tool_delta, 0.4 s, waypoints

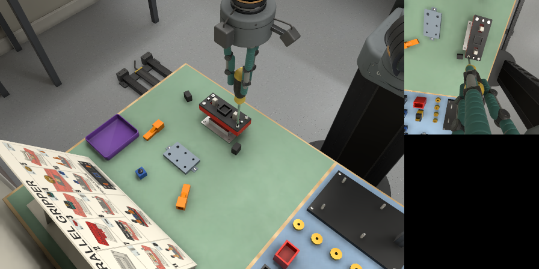R 69 571 544, -1 100 0, -22 0 98, 31. Base. Camera 809, -3 82 57, 100 3 0

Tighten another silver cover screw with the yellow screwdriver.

R500500503500499613491 B500500500
